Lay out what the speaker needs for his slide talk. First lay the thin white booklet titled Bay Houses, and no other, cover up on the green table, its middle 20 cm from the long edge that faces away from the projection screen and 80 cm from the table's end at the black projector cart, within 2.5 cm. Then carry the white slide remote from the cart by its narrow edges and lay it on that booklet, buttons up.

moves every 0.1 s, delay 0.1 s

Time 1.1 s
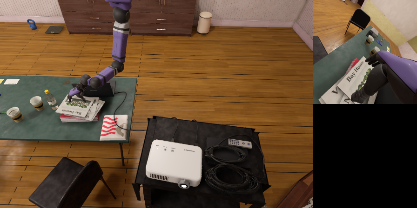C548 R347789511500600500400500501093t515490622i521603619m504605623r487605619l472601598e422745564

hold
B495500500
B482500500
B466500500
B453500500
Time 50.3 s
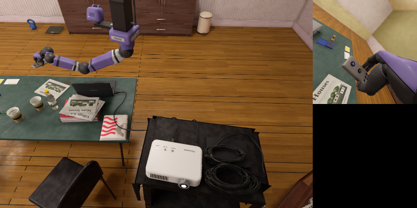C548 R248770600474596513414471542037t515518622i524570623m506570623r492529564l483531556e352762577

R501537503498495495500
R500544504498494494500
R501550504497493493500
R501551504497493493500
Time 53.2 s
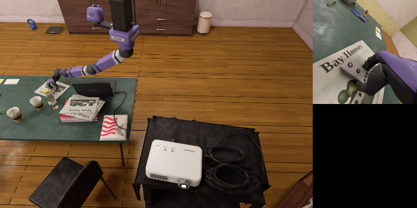C548 R250845603500600500402500519037t515518622i523570623m506570623r492529564l483531556e360778595

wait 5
Rt502512498i499494499m500496499r500500499
Rt500502500i500499500m500499500r500500499
Rt500499500i500501500m500501500r499500500
Rt500498500i500503500m500503500r499500500
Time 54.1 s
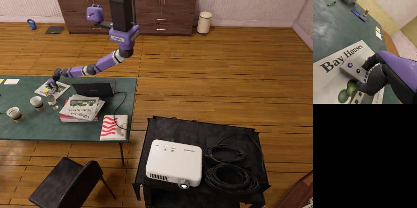C548 R250845603500600500402500519039t514517622i523571623m506571623r492529564l483531556e360779595

Rt500497500i500504500m500504500r500500499
Rt500494500i500508500m500509500r500500502l500500502
Rt501494500i500508500r500500505l500500504
Rt501495500r500502510l500500507
R500499500t501495500i500505500m500505500l500501509
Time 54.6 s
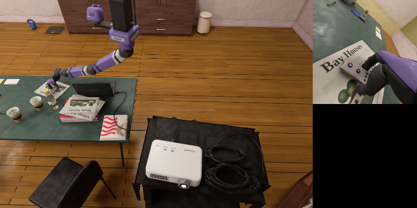C548 R250845603500600500402500519052t514512622i523578623m506579623r492529566l482531558e360779595

R500496500t501495500r500502508
R500491500t500498500i500505500m500504500l500501506
R501485500t500501500i500503500m500503500l500501505
R502478500t499500500i500505500m500505500
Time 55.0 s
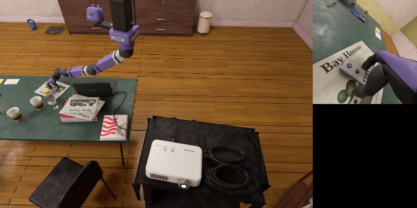C548 R250842603500600500402500519062t515507622i524584623m506584623r492531577l482532567e361780595

R505470499t500499500r500500501
R507463498t500496500i500505499m500505500
R510460497l500500501
R511459497t500496500i500504499m500504500
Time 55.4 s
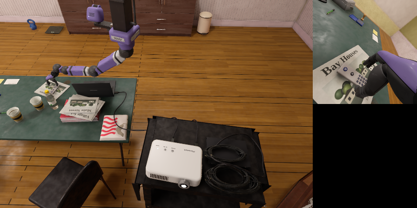C548 R253829603499600500402500519069t515506622i524589623m506589623r492531578l482532570e364784594

R511464498
R509471498t500498500
R506480499m500501500
R503488499
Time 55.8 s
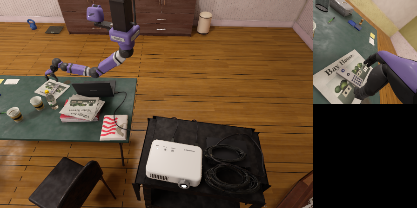C548 R257815602499600500402499519075t515503622i524593622m507592623r492531578l482532570e364785592

hold
hold
R500500500
hold
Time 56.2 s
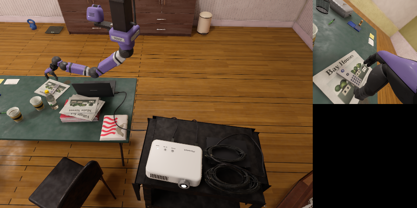C548 R258813602500600500402500519075t515502622i524593622m507593623r492531578l482532570e364784592

hold
hold
hold
hold
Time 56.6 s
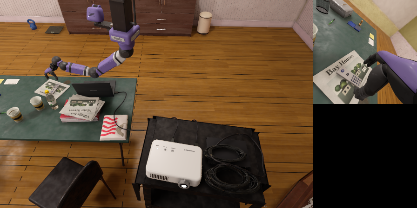C548 R258813602500600500402500519075t515502622i524593622m507593623r492531578l482532570e364784592

hold
hold
hold
hold
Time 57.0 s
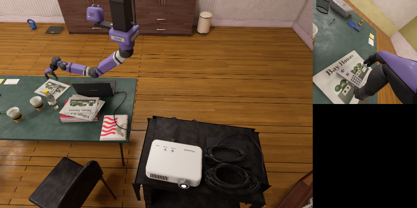C548 R258813602500600500402500519075t515502622i524593622m507593623r492531578l482532570e364784592

done
